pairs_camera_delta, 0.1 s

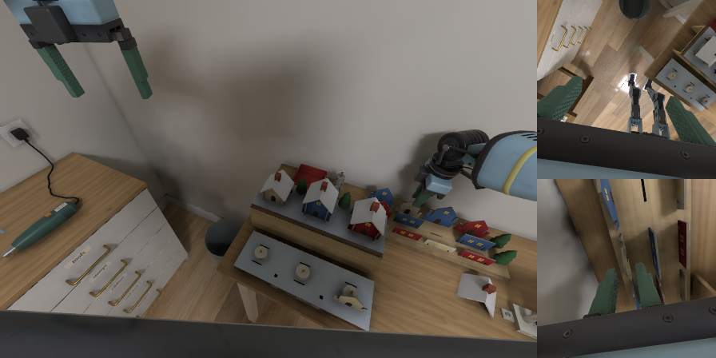R 459 63 658, -1 69 73, -43 65 -62, 24. L -266 -150 357, 0 69 73, 100 3 -3, 110. Base. Camera 1415, 0 -69 -72

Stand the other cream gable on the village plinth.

R: position x=+0 y=+15 z=+16 rotation rx=+0.2 ry=+0.0 rz=+0.0 | L: position x=+0 y=+0 z=+0 | base forward=+0 left=+0 turn_left=+0.0
